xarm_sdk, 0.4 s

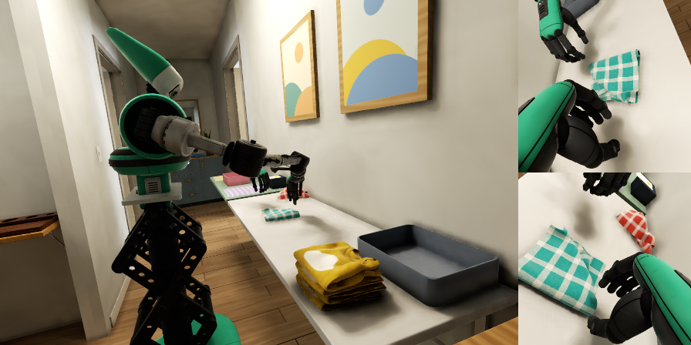R 538 -24 90, 2 1 -100, 18 98 2, 42, tips 15 18 124, 21 75 126, 4 76 125, -12 76 122, -28 78 109. L 448 208 106, 1 0 -100, -36 93 0, 30, tips 15 -24 124, 21 -69 125, 4 -69 125, -13 -70 121, -28 -71 109. Base. Camera 91 -1040 408, 28 95 -16, 95 -30 -9
right.set_servo_cartesian([537.5, -24.0, 90.0, 179.1, 0.7, 169.4])
right.set_gripper_position(375)
right.move_thumb(15.1, 18.3, 124.3)
right.move_index(21.2, 75.5, 125.6)
right.move_middle(3.8, 75.9, 125.3)
right.move_ring(-12.3, 76.3, 121.9)
right.move_little(-27.5, 78.2, 108.8)
left.set_servo_cartesian([447.5, 208.3, 106.4, -179.9, 0.3, -159.0])
left.set_gripper_position(267)
left.move_thumb(14.9, -24.1, 124.3)
left.move_index(20.8, -69.2, 125.2)
left.move_middle(4.3, -69.3, 125.1)
left.move_ring(-12.9, -69.6, 121.3)
left.move_little(-28.0, -71.4, 109.0)
base.move(0.0, 0.0, 0.0)

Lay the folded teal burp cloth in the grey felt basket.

right.set_servo_cartesian([495.0, -9.6, 77.1, 177.9, 0.7, 170.7])
right.set_gripper_position(379)
right.move_thumb(15.3, 18.0, 124.3)
right.move_index(21.2, 75.6, 125.6)
right.move_middle(3.9, 75.7, 125.3)
right.move_ring(-12.2, 76.4, 121.8)
right.move_little(-27.5, 78.4, 108.8)
left.set_servo_cartesian([447.7, 208.4, 106.6, -179.9, 0.3, -159.0])
left.move_thumb(14.9, -23.6, 124.2)
left.move_index(21.0, -69.8, 125.2)
left.move_middle(4.3, -69.2, 125.2)
left.move_ring(-13.2, -69.1, 122.0)
left.move_little(-28.6, -71.2, 109.8)
